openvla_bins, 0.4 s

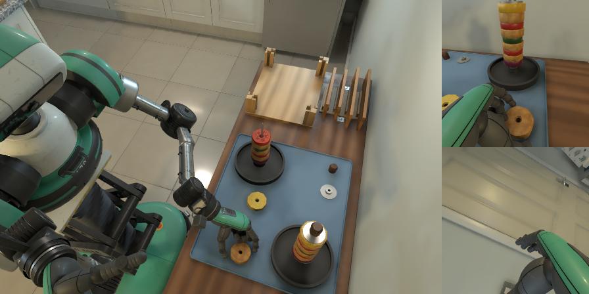R -104 192 356, 97 -12 -19, 1 87 -49, 96, tips 15 -12 123, 21 106 124, 4 106 125, -13 107 122, -28 104 102. L 52 280 821, 14 93 35, -98 17 -5, 43, tips 15 -7 124, 15 -86 125, 6 -44 74, -10 -40 66, -21 -39 60. Base. Camera 855, -6 -58 -82

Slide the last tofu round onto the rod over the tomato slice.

128 128 128 128 128 128 255 128 128 128 128 128 128 128 128 128 128 128 128 128 128 128 128 128 128 128 128 128 90 128 123 128 128 133 128 128 128 128 128 128 128 128 128 128 128 128 128
